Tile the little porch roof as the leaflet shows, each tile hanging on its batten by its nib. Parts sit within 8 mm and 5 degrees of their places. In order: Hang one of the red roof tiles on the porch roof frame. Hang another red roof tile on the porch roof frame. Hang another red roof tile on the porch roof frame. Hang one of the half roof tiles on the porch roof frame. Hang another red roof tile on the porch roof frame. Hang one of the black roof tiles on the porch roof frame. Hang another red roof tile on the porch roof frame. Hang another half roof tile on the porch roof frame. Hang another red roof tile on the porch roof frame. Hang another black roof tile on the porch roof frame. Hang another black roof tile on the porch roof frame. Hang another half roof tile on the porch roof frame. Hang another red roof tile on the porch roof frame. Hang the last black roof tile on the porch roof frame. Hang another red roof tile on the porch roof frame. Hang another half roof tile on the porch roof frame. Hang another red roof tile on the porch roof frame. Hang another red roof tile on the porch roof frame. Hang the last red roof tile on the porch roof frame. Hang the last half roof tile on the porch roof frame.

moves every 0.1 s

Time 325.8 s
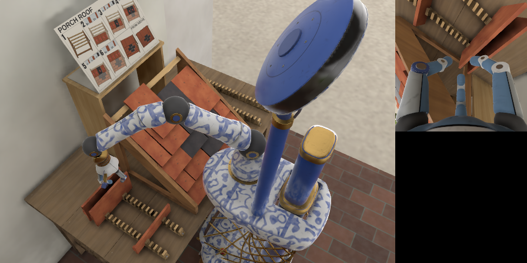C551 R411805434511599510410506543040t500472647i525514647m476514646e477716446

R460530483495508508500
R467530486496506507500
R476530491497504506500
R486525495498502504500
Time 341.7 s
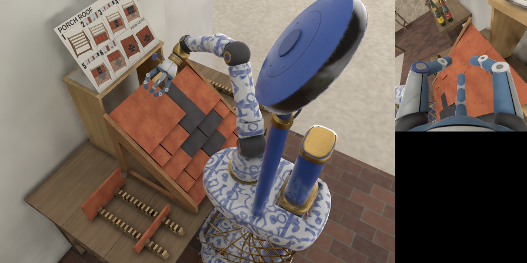C551 R446756513440548436479568570040t500472647i524514646m476514647e532695496

R499501500
hold
hold
hold
B500504500
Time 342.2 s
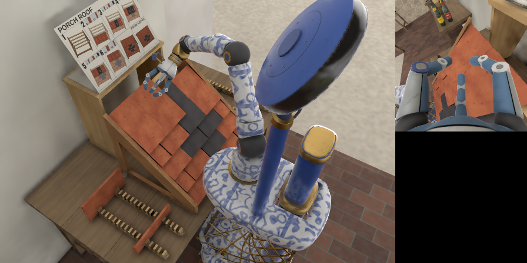C551 R446756513440548436479568570040t500472647i524514646m476514647e532695496

B501513500
B502524500
B502528500
B501522500
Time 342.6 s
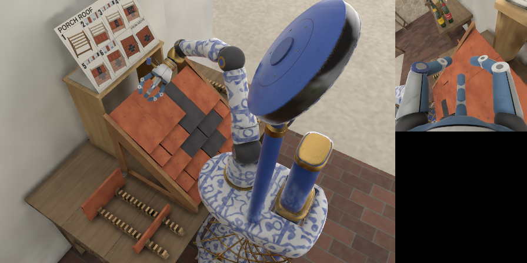C551 R441756506440548436479568570040t500472647i524514646m476514647e527695489

hold
hold
hold
R500500500
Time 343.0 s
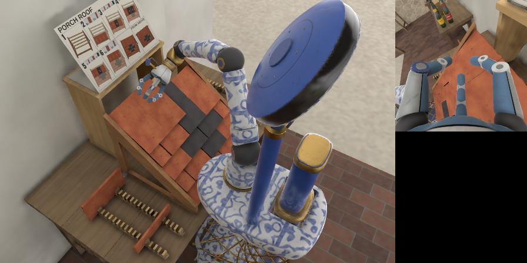C551 R440756505440548436479568570040t500472647i524514646m476514647e526695488

hold
hold
R489497494501499500500
R477493486502498500500
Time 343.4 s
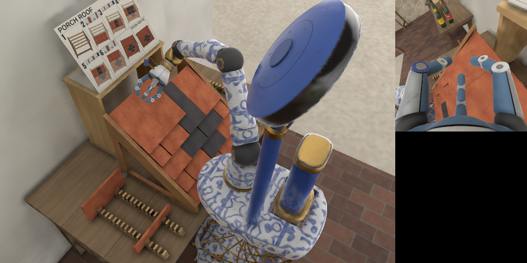C551 R437755503441548436478567571040t500472647i524514646m476514647e525695487

R465489478504497499500
R458486473506495498500
R454485469508493498500
R455486466510492498500
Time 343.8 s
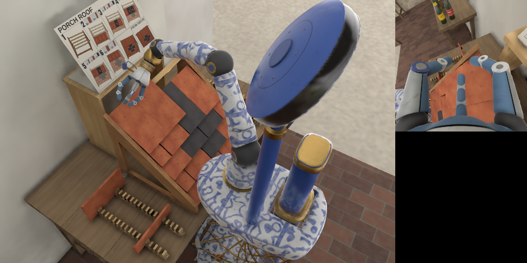C551 R422751493446554435474562574040t500472647i524514646m476514647e516696484

R458487465512490498500
R460488464514488498500
R463492465514488497500
R468496466514488497500
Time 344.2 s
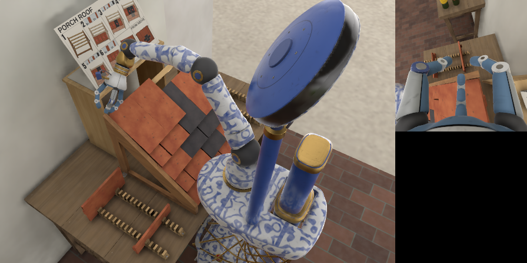C551 R404746476461570440462547580040t500472647i524514646m476514647e503699478

R473500467515488497500
R476504468515488497500
R479507469514488497500
R481510471514487497500
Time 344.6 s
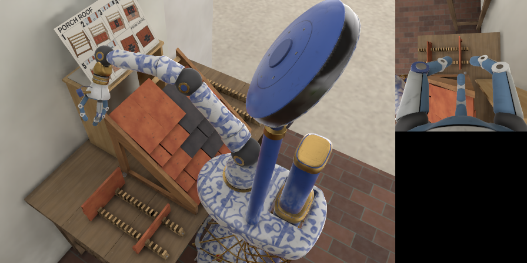C551 R395749463475583451449532580040t500472647i524514646m476514647e489705471

R483517471515487497500
R485525472515488497500
R488536474513489497500
R490546477512489498500
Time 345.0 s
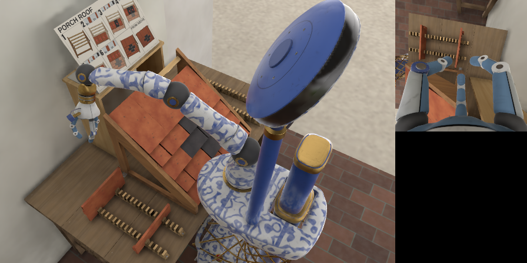C551 R389761452486593465437519575040t500472647i524514646m476514647e478712461

R491552479511490498500
R493552481510491498500
R494552481510491498500
R494553481511491498500
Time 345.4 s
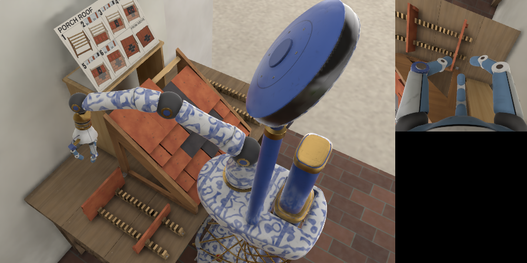C551 R386784444493597478427510567040t500472647i524514646m476514647e472717454

R494553481511491498500
R494553481511491498500
R495553481511491498500
R496552482510492498500
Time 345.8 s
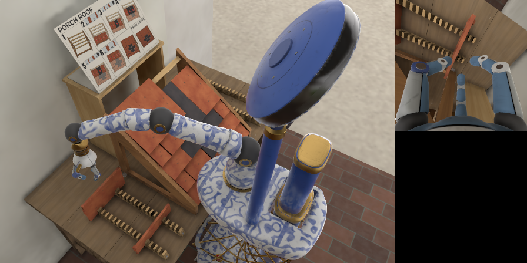C551 R384807436499600493419503558040t500472647i524514646m476514647e465727446

R497547486508494499500
R498540490505495500500
R499529494503497500500
R499519497
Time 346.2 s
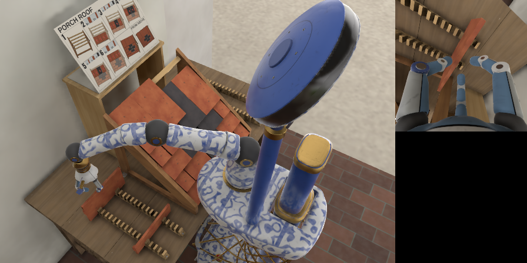C551 R383822433500600500415500553040t500472647i524514646m476514647e461737440

R500510499
hold
hold
hold
R499511500t500503500i498499500m503498500
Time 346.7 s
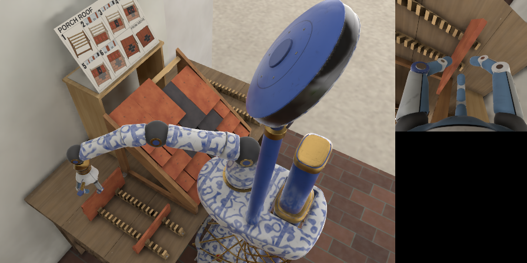C551 R383824433500600500415500553040t500472647i524514646m476514647e461738440

R499523500t500505500i496498500m505497500
R499525500t500505500
R500519500t500505500i496498500m505497500
R500510500t500505500i496498500m505497500
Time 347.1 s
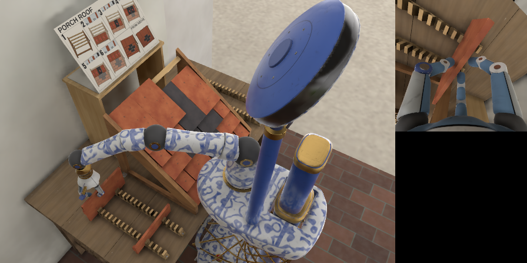C551 R383833433500600500415500553029t500477647i521512646m481511647e459744439

R500504500t500505500i496498500m505497500
Rt500505500i496498500m505497500
Rt500501500i496498500m505497500
Ri496498501m505497500
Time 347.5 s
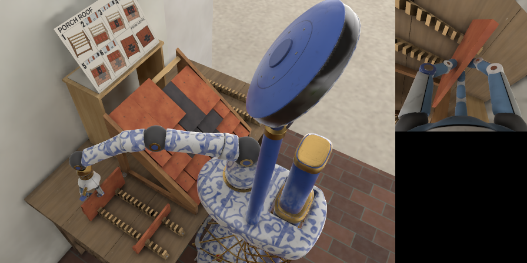C551 R383834433500600500415500553019t500482647i517510646m486508647e459744439

Ri496497500m506497499
Ri496497500m506497499
Ri495497499m505496499
Ri495497500m505496500
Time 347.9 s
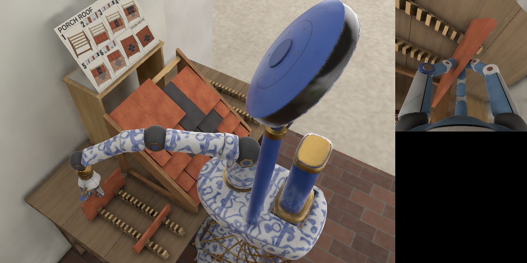C551 R382834433500600500415500553012t500481647i511507647m492505647e459744439

Ri496497500
Ri496497500
hold
Rt500514494i486492491m516490489
Rt500525486i473485477m529482474
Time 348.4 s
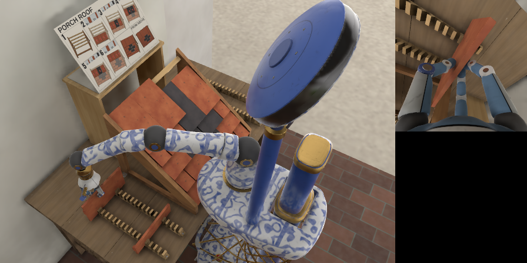C551 R382834433500600500415500553008t500480647i508504647m494504648e459744439

Rt500532479i465480464m537478461
Rt500531480i467481466
Ri467481467m535479463
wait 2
R501498501
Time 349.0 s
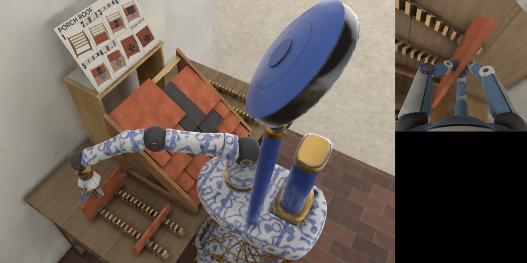C551 R382834432500600500415500553003t500483646i506504646m496504647e459744439

hold
hold
R500498500
hold
R500494501497499502500
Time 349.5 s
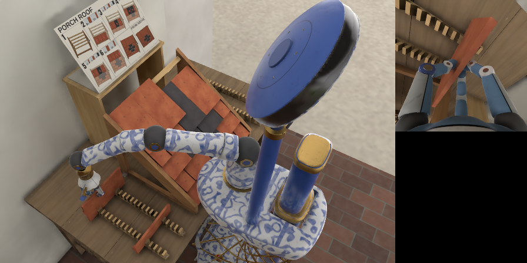C551 R382834433500600500415500553003t500483646i506504646m496504647e459744439

R501486502491499506500
R502481502485500509500
R502482502483500510500
R502483502483500510500
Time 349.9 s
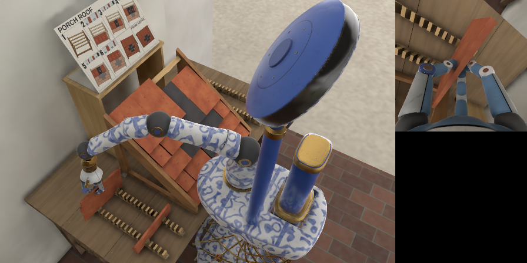C551 R383829433489598483415500553003t500483646i506504646m496504647e463733450

R502482502484500511500e515482540
R502476502486500510500
R501468502489500507500
R501458501491500505500
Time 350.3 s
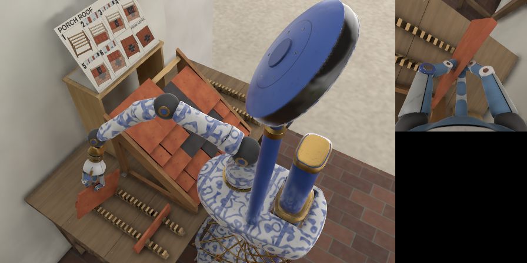C551 R383822433477591466415499553003t500483646i506504645m496504647e470726463

R503451501492501504500
R505446503493503504500
R507444504496504502500
R508444504498504501500
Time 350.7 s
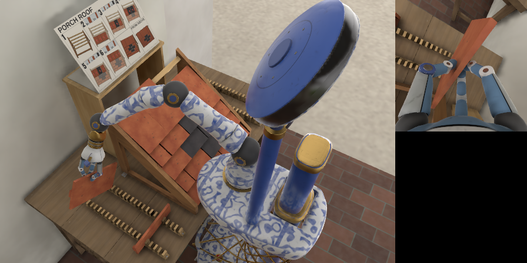C551 R384799434470585458417499556003t500483646i506504645m496504647e478714467

R509445504499505500500
R509446505499506500500
R510446505500507500500
R512447507500508500500
